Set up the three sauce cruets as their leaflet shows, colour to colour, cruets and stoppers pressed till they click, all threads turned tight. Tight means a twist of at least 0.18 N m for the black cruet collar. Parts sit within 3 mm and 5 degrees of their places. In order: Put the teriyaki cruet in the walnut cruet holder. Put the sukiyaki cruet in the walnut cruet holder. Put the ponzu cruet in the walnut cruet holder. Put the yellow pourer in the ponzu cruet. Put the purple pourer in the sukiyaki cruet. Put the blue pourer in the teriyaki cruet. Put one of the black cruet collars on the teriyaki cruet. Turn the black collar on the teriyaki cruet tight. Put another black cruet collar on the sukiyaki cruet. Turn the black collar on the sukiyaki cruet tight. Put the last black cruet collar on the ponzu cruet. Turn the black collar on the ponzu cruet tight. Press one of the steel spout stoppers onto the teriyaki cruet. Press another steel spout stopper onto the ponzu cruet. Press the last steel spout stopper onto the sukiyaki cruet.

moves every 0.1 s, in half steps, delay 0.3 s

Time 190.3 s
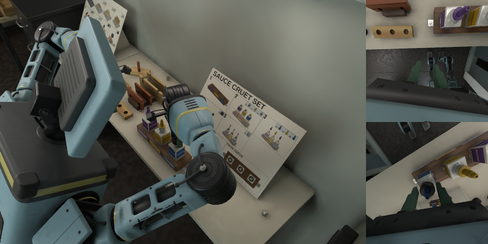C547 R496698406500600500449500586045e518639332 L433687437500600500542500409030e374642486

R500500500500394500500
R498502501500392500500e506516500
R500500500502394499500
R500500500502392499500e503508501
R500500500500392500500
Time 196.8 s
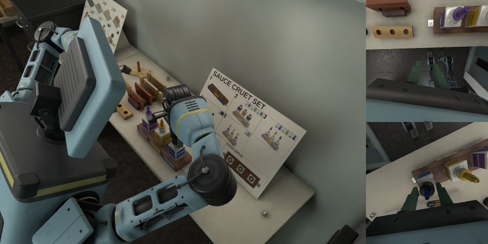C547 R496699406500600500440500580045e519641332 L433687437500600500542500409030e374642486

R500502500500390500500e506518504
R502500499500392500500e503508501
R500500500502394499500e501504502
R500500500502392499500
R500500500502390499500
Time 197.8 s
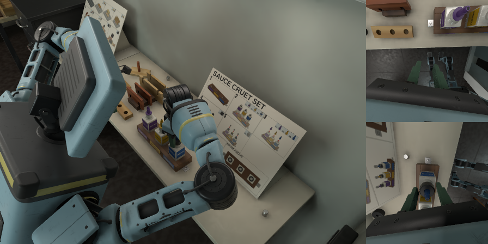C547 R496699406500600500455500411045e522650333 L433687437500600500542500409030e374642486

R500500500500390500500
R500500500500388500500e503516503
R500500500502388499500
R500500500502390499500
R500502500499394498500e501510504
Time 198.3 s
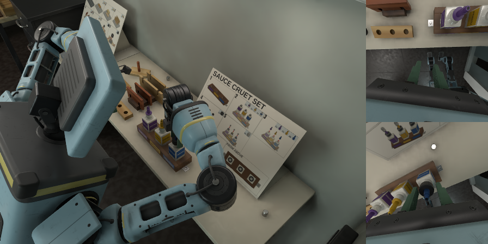C547 R496699406500600500554500416045e523654334 L433687437500600500542500409030e374641486

R500500500499412498500
R500500500500436500477
R500502500500484500500
R500500500500532500500
R503500501500572500500
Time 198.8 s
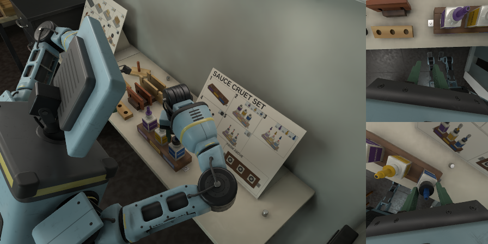C547 R496699406500600500600500492045e523658335 L433687437500600500542500409030e374641486

R503500501500598500500e498484494
R503500501500608500500
R502500499498610501500
R502500499498612501500
R502500499498612501500e496478495
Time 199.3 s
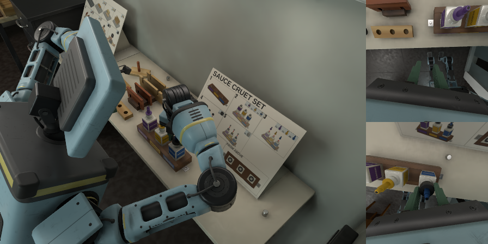C547 R496699406500600500583500445035e523657335 L433687437500600500542500409030e374642486

R504500499500612500500
R504500499500610500500
R504500499498612501500
R504500499498612501500e494480500
R504500499498610501500
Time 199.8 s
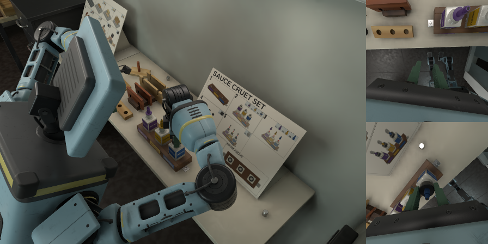C547 R496699407500600500496500400035e523652334 L433687437500600500542500409030e374641486

R503500497498612501500
R503500497498612501500e494480496
R501500497496612501500
R501500497496612501500
R501500497499612503500e492478496
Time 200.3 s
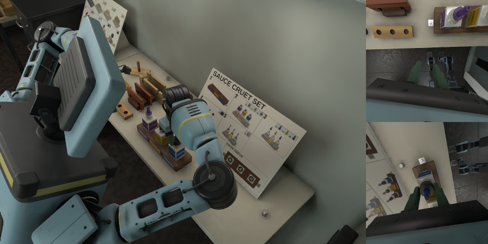C547 R496699407500600501412501452035e522648333 L433687437500600500542500409030e374642486

R501500497499612503500
R499500496499612503500
R499500498499612503500e490476497
R499500498499612503500
R499500498499610503500
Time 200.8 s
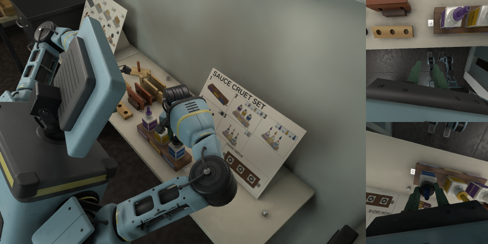C547 R496699407501600500413500550035e520643333 L433687437500600500542500409030e374642486

R497500499499610503500
R497500499499612503500e486472496
R497500499498610501500
R497500499498610501500
R498500501498608501500
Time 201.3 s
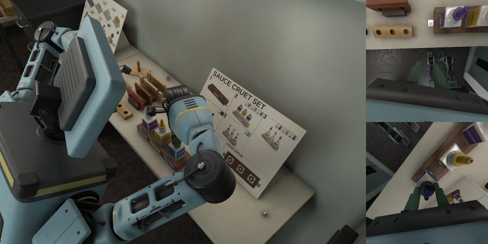C547 R496700406500600500499500600035e517637332 L433687437500600500542500409030e374641486

R498500501498590501500
R498500501498564501500
R498500501498536501500
hold
hold
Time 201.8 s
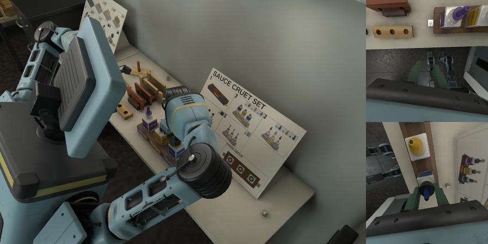C547 R496700406501600500579499562035e513630332 L433687437500600500542500409030e374642486

R498500501501476502510e502502499
R498500501501452502500
R500500500500426500500
R502500499500406500500
R502500499500400500500
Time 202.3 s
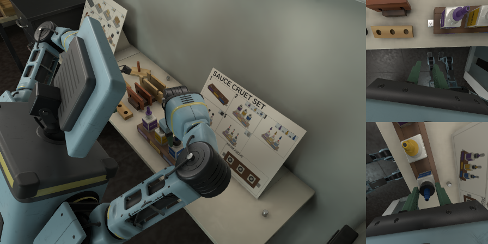C547 R496700406500600501578499562045e512629332 L433687437500600500542500409030e374642486

R500500500500398500500e511522502
R500500500502396499500
R500500500502398499500
R500500500500398500500
R500500500499398498500e506514504
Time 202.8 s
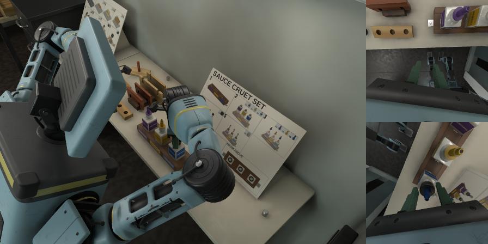C547 R496700406500600500502500600045e516635332 L433687437500600500542500409030e374642486

R500500500502398499500
R500500500502398499500
R502502499500398500500
R502500499500398500500e507518502
R500500500502398499500
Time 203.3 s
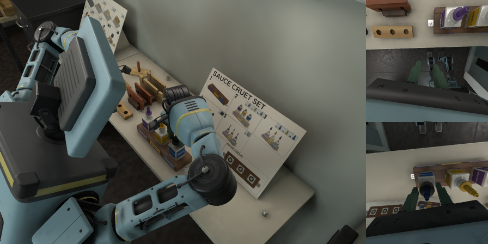C547 R496700406500600500420500560045e519641332 L433687437500600500542500409030e374641486

R498500501502398499500
R500500500500398500500e505516502
R500500500500396500500
R500500500502398499500
R502502499500398500500e505518502
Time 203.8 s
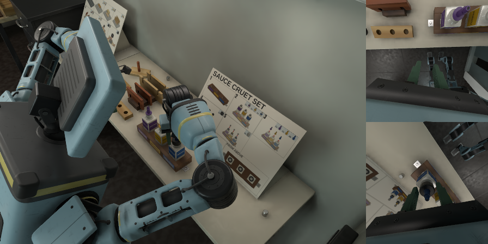C547 R496700406500600500405500469045e521647333 L433687437500600500542500409030e374642486

R500500500500400500500
R500500500500398500500e502512506
R500500500502398499500
R500500500502398499500
R500500500500396500500e502514506
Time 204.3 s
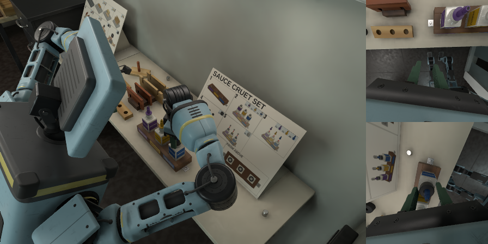C547 R496700406500600500471500404045e522651334 L433687437500600500542500409030e374642486

R500500500500398500500
R500500500500398500500
R500500500502398499500e503512501
R500500500502398499500
R500500500499400498500
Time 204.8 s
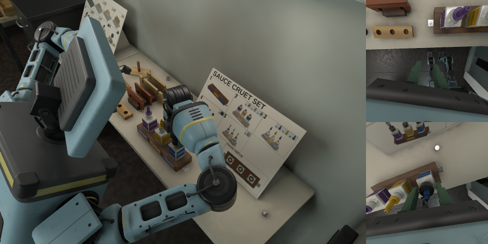C547 R496700406500600500562500421045e523655334 L433687437500600500542500409030e374642486

R500502500499418498500e501506502
R501500502500444500477
R500498500500490500500
R500500500500534500500
R502500499500572500500
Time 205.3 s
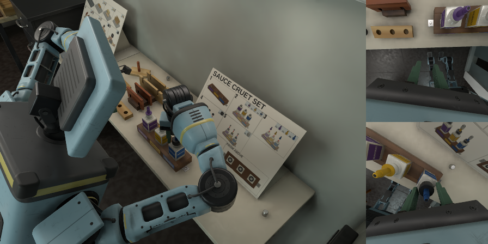C547 R496700406500600500600500494045e524658335 L433688437500600500542500409030e374642486

R502500499500594500500
R502500499500604500500e498484494
R502500499498606501500
R502500499498608501500
R502500499498608501500
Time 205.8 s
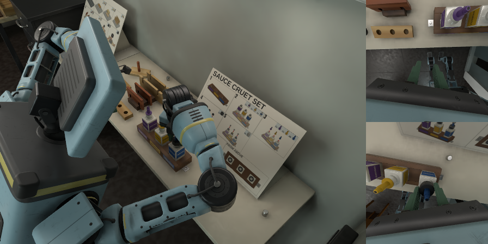C547 R496700406500600500585500447034e524658335 L433687437500600500542500409030e374642486

R502500499500606500500e496480495
R502500499500606500500
R502500499498606501500
R502500499498606501500
R502500499498606501500e495480498
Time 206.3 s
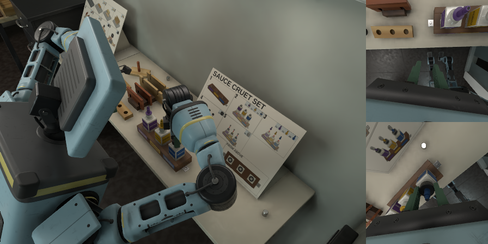C547 R496700407500600500504500400034e523653334 L433687437500600500542500409030e374642486

R501500497498606501500
R501500497498606501500
R501500497498602501500
R501500497498586501500e495484498
R502500499498564501500
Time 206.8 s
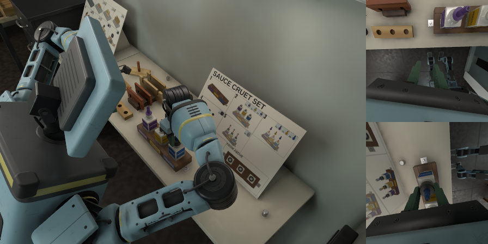C547 R496700407500600500419500441034e522649333 L433687437500600500542500409030e374641486

R501500502500536500500
R501500502500514500500
hold
hold
R500500500500522500500
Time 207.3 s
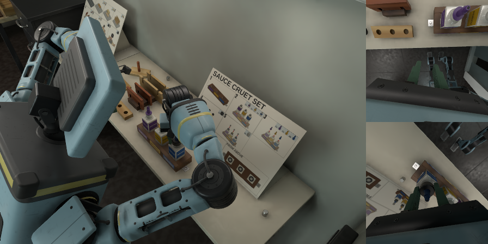C547 R496700406500600500400500493035e521646333 L433687437500600500542500409030e374642486

R500500500500538500500
R500500500500528500500
hold
hold
R501500502499502503516
